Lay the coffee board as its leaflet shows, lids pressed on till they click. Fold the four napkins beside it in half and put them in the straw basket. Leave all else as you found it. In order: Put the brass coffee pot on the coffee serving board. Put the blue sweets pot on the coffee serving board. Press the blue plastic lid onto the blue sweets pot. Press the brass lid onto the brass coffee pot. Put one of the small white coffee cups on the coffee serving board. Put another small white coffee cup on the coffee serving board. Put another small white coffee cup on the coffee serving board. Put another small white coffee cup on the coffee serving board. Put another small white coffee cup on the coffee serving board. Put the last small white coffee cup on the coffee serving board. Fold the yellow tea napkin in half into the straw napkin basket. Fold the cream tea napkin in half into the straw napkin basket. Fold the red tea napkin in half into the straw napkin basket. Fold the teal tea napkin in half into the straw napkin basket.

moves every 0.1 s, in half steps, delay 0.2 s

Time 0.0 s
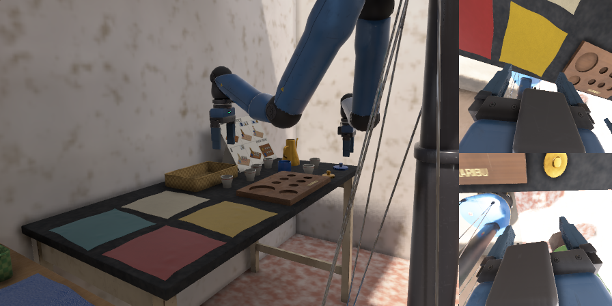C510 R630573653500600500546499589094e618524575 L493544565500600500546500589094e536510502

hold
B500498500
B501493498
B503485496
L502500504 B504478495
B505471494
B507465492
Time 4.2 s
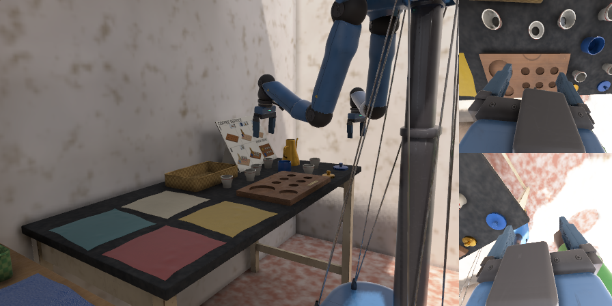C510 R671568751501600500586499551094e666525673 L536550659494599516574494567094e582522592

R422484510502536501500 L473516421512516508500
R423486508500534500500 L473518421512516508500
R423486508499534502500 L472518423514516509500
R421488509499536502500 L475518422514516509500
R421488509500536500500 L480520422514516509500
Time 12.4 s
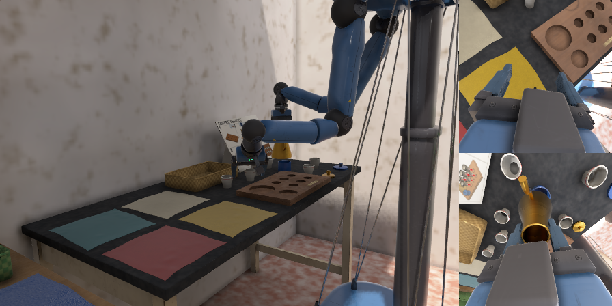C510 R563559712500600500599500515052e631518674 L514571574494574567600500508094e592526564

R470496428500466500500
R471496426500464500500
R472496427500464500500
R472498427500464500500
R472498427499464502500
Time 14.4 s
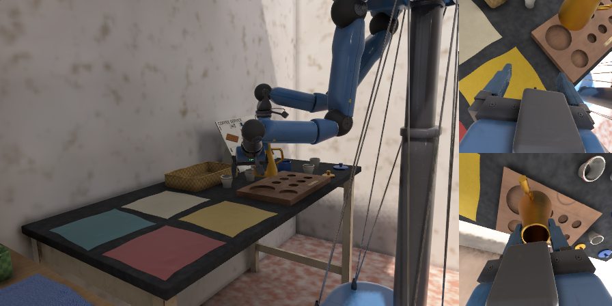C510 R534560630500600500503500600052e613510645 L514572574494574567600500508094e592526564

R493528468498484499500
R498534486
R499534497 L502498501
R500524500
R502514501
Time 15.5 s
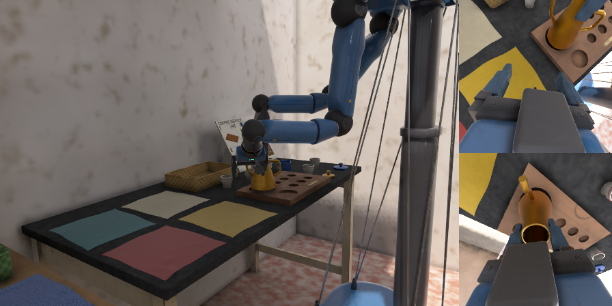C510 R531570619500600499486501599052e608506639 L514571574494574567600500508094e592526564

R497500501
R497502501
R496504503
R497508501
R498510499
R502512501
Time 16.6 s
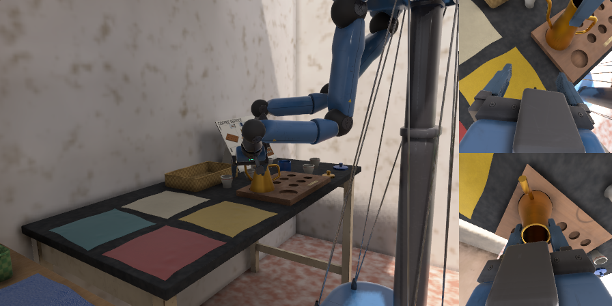C510 R530575620500600500486501599052e607505639 L514571574494574567600500508094e592526564

R500498500
hold
R500500500500500500534
hold
hold
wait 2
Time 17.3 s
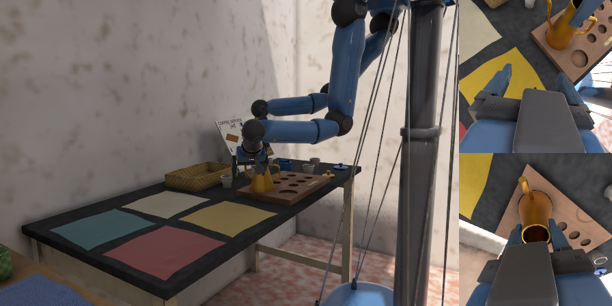C510 R530575620500600500487500599060e607505639 L514571574494574567600500508094e592526564

hold
hold
hold
R500490500
R500478500
R500462500
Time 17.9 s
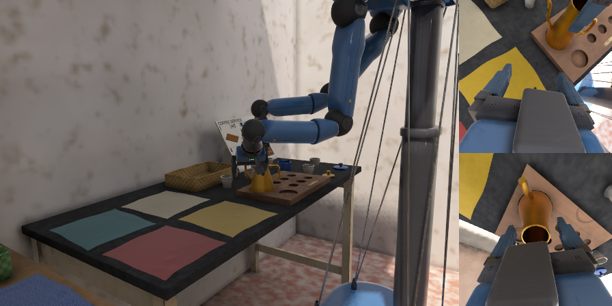C510 R530575620500600500486500599086e607505639 L514571574494574567600500508094e592526564

R503448504
R512450526500504500500
R524464553500512500503
R534482574500516500500
R539496587500518500500
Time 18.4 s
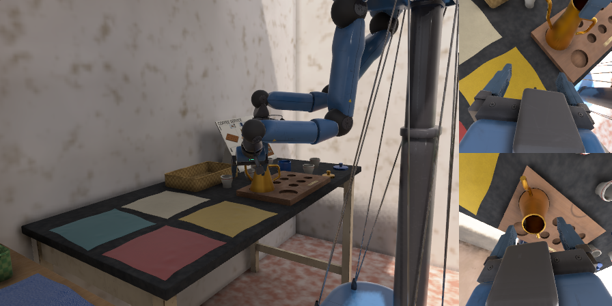C510 R531565622500600500488500599086e609507641 L514571574494574567600500508094e592526564

R539502591500520500500
R539504591501522498500
R540504589501520498500
R538506589500520500500
R537510590500520500500
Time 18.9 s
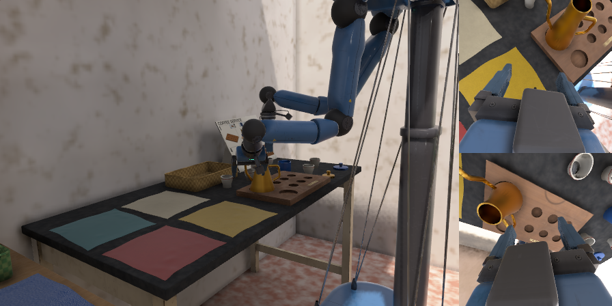C510 R541563645500600499506501600089e620515651 L514571574494574567600500508094e592526564

R537514590503520499503
R535518590503520499500
R533522589500520500500
R531524588500520500500
R531530588501520498500
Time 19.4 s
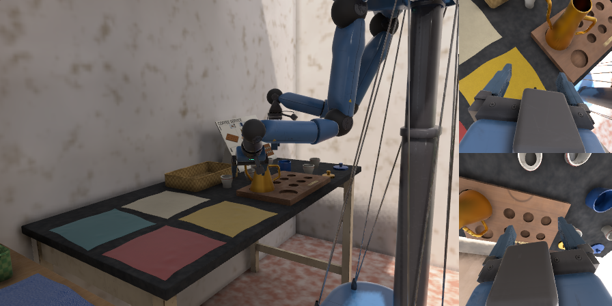C510 R552566670500600500525500597089e630520659 L514571574494574567600500508094e592526564

R529532589502520501500
R529532589502520501500
R531532588500520500500
R530532587500520500500
R528532586503522499500
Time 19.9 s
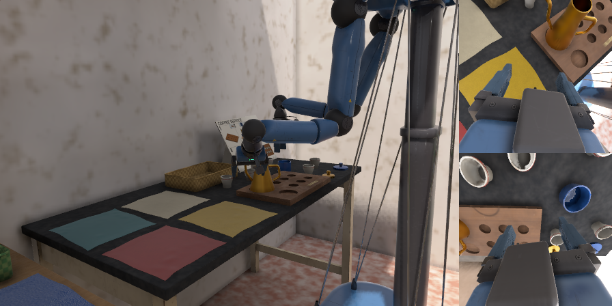C510 R560575695500600499543501590092e634521666 L514571574494574567600500508094e592526564

R528536582503520499500
R522542561500514500500
R513546537500508500500
R505546518
R502546505
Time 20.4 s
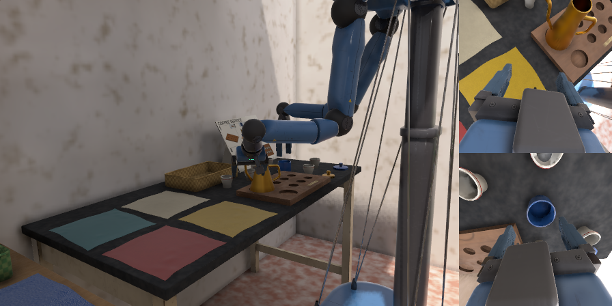C510 R568585717500600499559501581092e634519674 L514571574494574567600500508094e592526564

R500546500502500501500
R500542500
R500530500
R501518498
R501508498
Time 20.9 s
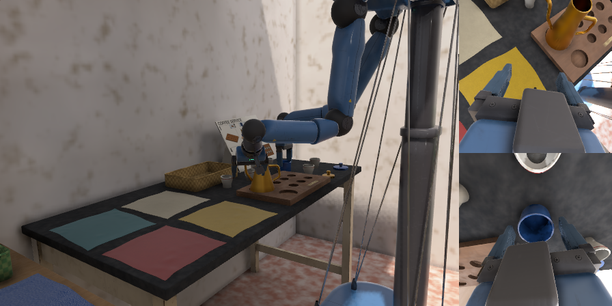C510 R569598720500600500560500580092e632518676 L514571574494574567600500508094e592526564

hold
hold
R500500500500500500494
hold
hold
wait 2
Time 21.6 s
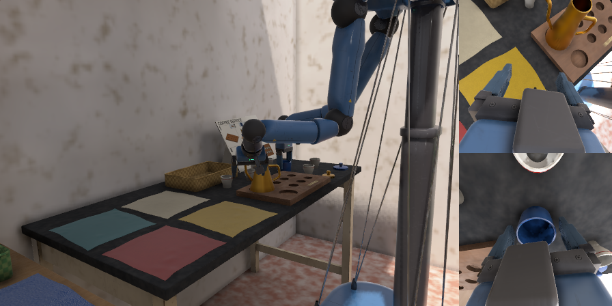C510 R569601720500600500560500580092e631518676 L514571574494574567600500508094e592526564

R500498500500500500494
hold
R500500500500500500494
hold
R500500500500500500494
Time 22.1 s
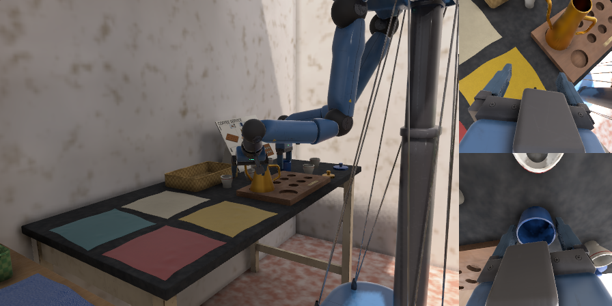C510 R569600720500600500560500580080e631518676 L514571574494574567600500508094e592526564

hold
R501498498500500500494
hold
hold
hold
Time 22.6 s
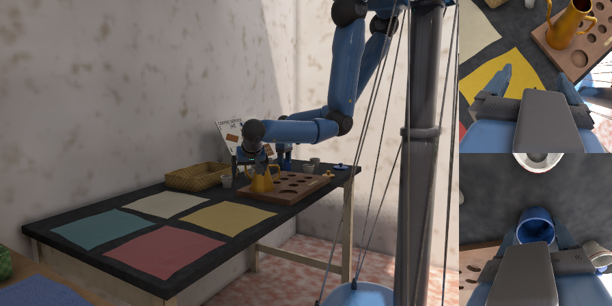C510 R569601719500600500560500580070e631518676 L514571574494574567600500508094e592526564

hold
R500490500
R500478500
R500460500
R501444498
R503438488
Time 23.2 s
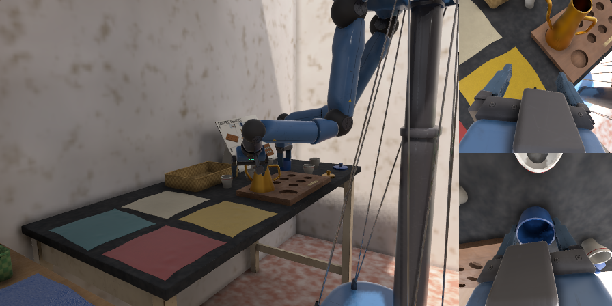C510 R569597719500600500560500580070e632518676 L514571574494574567600500508094e592526564

R505442471
R509462443
R513484416
R516496401
R517500399
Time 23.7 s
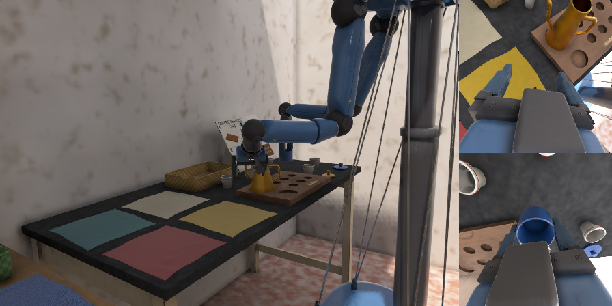C510 R570584710500600500560500580069e638521670 L514571574494574567600500508094e592526564

R516502401
R515502403
R515502403
R516502401
R516502401
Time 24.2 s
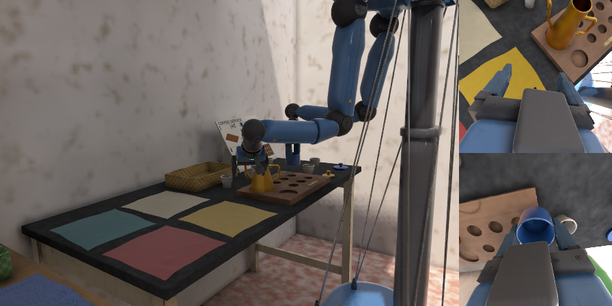C510 R574584683500600500560500580069e649525659 L514571574494574567600500508094e592526564

R516502401
R516502401
R513502402
R504502402
R495500403
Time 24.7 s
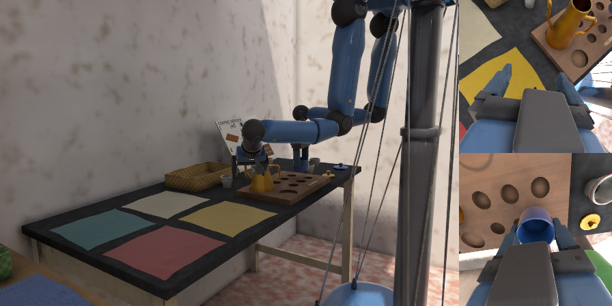C510 R579584655500600500560500580069e658527654 L514571574494574567600500508094e592526564

R482500403
R468502405
R454502410
R444502416
R449500434
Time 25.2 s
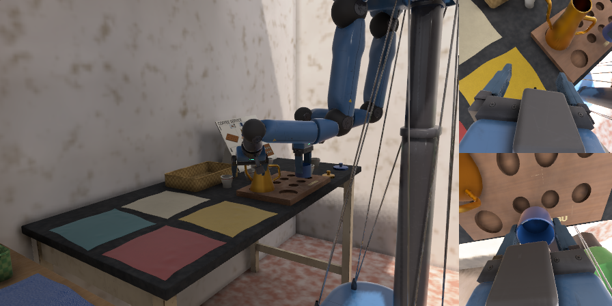C510 R574585629500600500560500580069e653526651 L514571574494574567600500508094e592526564

R473498467
R494498493
hold
hold
hold
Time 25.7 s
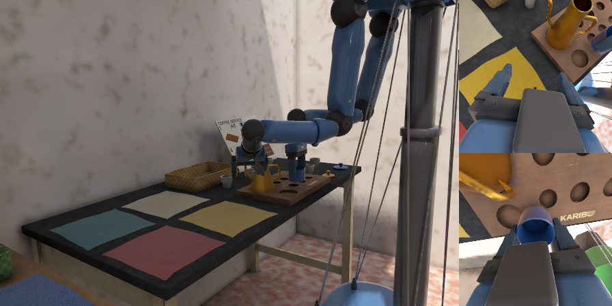C510 R566585617500600500560500580069e641523645 L514571574494574567600500508094e592526564

B500501500
R499500502 L502500501
R502500505 L505500504 B500503500
R507498508 L506500510 B500505500
R510498511 L507500512 B500508500
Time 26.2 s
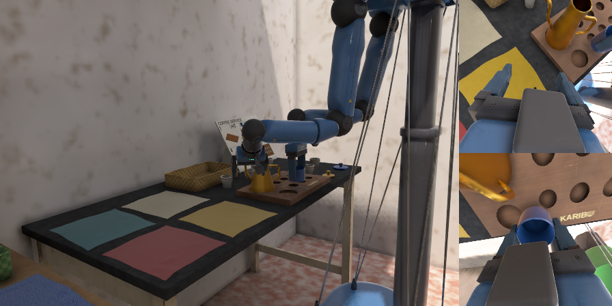C510 R566586617500600499560501580069e641523645 L514571574494574567600500509094e592526564

R511500514 L511500514 B500509500
R512500517 L513500515 B500511500
R514500518 L514500518 B500512500
R517500521 L515500520 B500513500
R516498523 L518500522 B500514500
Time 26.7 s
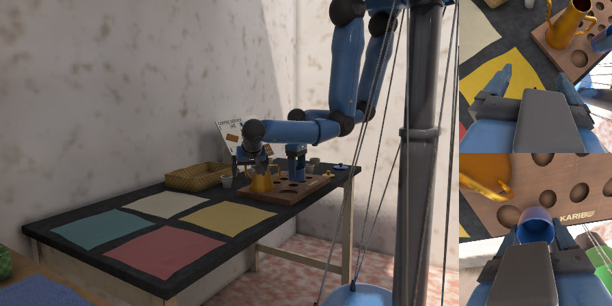C510 R566585618500600499560501580069e642524643 L514571574494574567600500508094e593527562

R518498524 L519498525 B500515500
R520500523 L518498524 B500515500
R518500524 L518500524 B500515500
R518500524 L518500524 B500516500
R518498524 L518500524 B500515500
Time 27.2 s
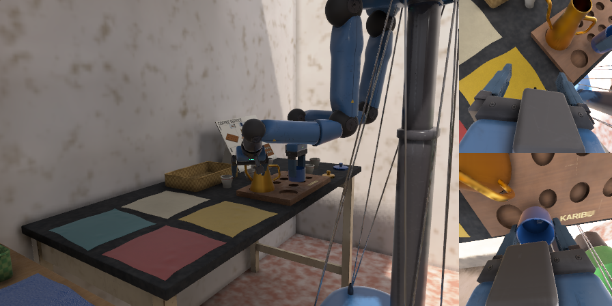C510 R566586617500600499560501580069e643526640 L514571574494574567600500509094e594527558

R518500522 L518500522 B500514500
R515498520 L517500521 B500513500
R516498518 L515498520 B500512500
R512500517 L513498515 B500510500
R511500514 L509500513 B500509500
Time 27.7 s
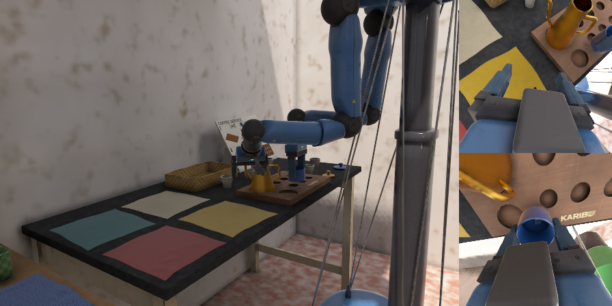C510 R566585617500600499560501580069e644526635 L514572574494574567600500508094e595526553

R510500511 L508500511 B500507500
R506498507 L507498508 B500505500
R502498505
L503500504
hold
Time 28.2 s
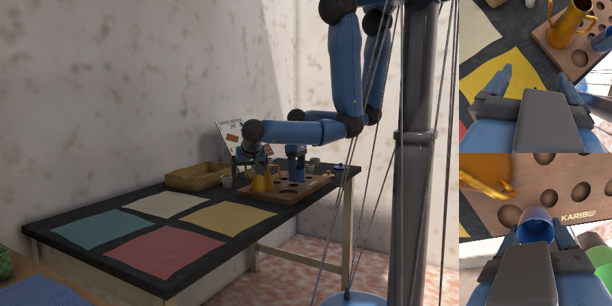C510 R566585617500600500560500580069e645527632 L514571573494574567600500508094e596526549

hold
hold
hold
R494500493
R489500486
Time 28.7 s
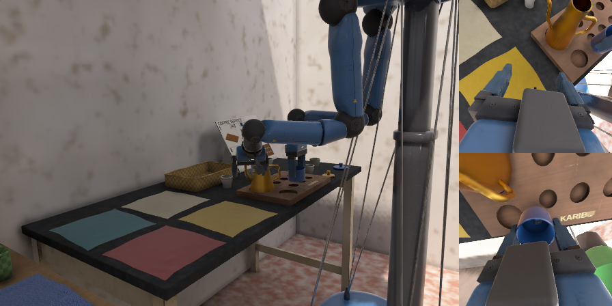C510 R566586617500600499560501580069e645527633 L514571574494574567600500508094e596526549

R481500475
R474504466
R469504459
R467504458
R472510467
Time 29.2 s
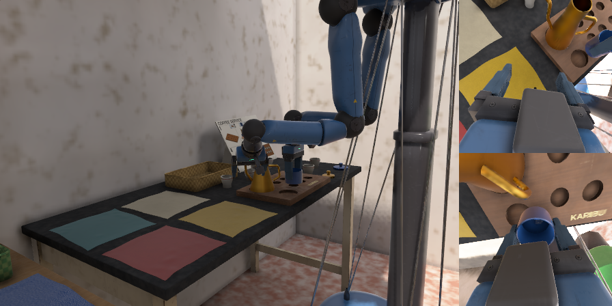C510 R561586611500600500560500580069e640526631 L514571574494574567600500508094e596526549

R481518475
R491522487
R497522496
R500518500
R500510500
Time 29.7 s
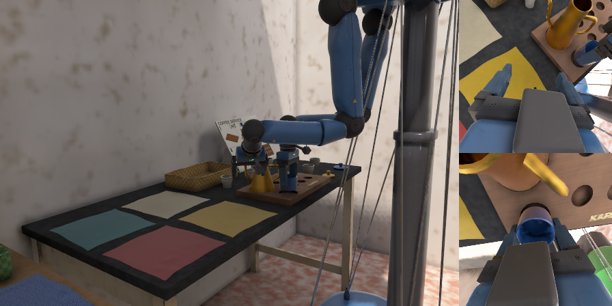C510 R555591604500600500560500580069e631525628 L514572574494574567600500508094e596526549

R500504500
hold
hold
hold
hold
hold
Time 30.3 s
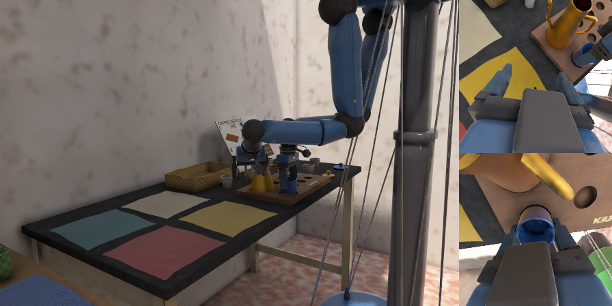C510 R555593604500600499560501580069e631525628 L514571574494574567600500508094e596526549

R502498501
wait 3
R500502500
R500504500
R500508500
R500510500
R500512500
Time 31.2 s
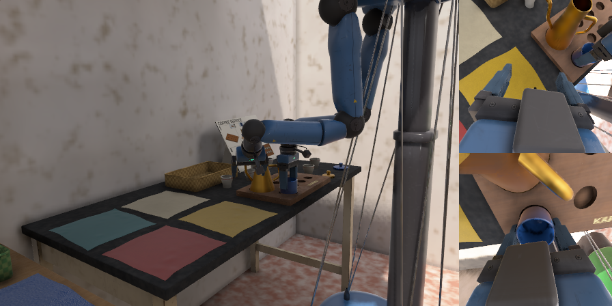C510 R556594604500600499560501580069e631525628 L514571574494574567600500508094e596526549

R500512500
R500508500
R500504500
R500502500
hold
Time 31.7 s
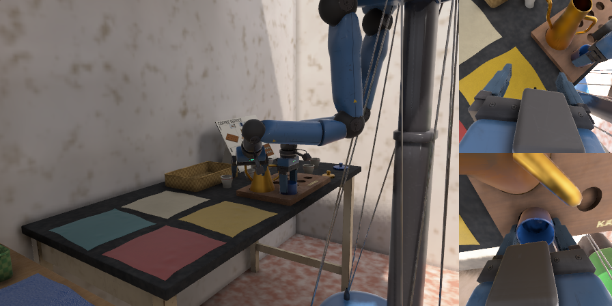C510 R556597604500600499560500580069e631525628 L514571574494574567600500508094e596526549

hold
R500500500500500500521
hold
hold
hold
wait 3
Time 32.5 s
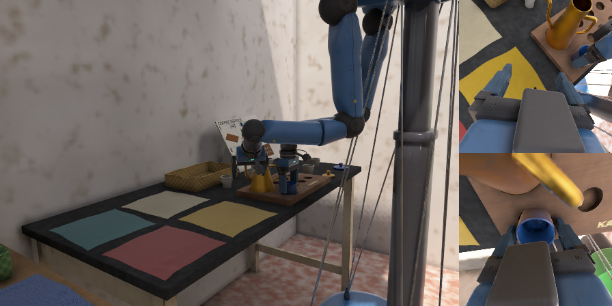C510 R555598604500600499560501580089e631525628 L514571574494574567600500508094e596526549

hold
R500490500
R500478500
R500462500
R503448504
R514446518
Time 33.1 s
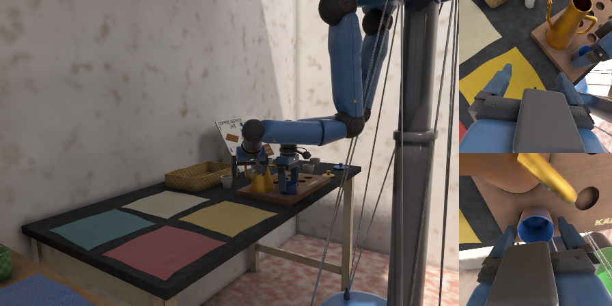C510 R555594604500600499560501580090e631525628 L514571574494574567600500508094e596526549

R527454533500500500496
R542474555
R554492572501500498494
R560500579501500498496
R560502579500500500497
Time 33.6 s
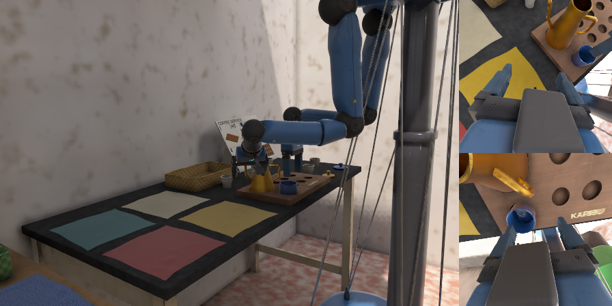C510 R563583614500600499560501580085e639526631 L514572574494574567600500508094e596526549

R559502577
R557500576503500499497
R558500578
R558502578500500500497
R558502578
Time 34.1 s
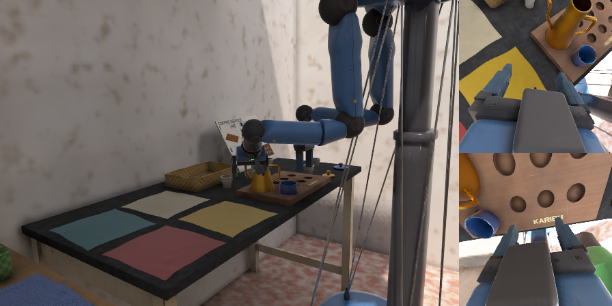C510 R579583635500600499560501580078e657526633 L514571574494574567600500508094e596526549

R558500578
R558500578
R558500578503500499495
R558500578
R558502578
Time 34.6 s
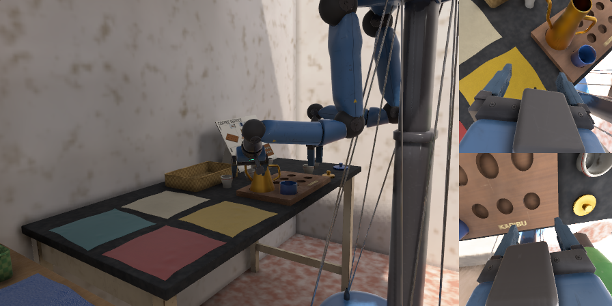C510 R595583657500600498560501580071e668524626 L514571574494574567600500508094e596526549

R558504578
R557504580503500499495
R557504580
R557506580501500498497
R557508580
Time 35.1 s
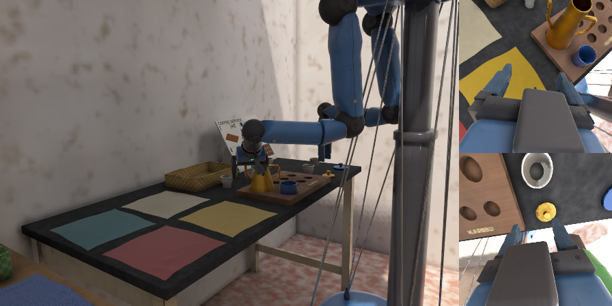C510 R612584678499600499560501580065e664524617 L514571574494574567600500508094e596526549

R557510580
R557512580
R557512580503500499495
R559512581
R557514580
